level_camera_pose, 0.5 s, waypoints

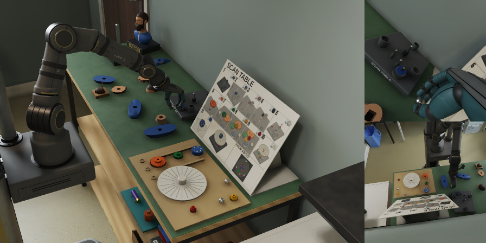R -29 956 1519, -2 100 0, 95 2 32, 11, tips 13 27 104, 20 51 105, 5 50 106. Base. Camera 1037, 0 56 83, 100 0 0
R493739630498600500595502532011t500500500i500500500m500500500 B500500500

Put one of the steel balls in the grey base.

R498738663500600500599500489000t500509497i499496499m500494498
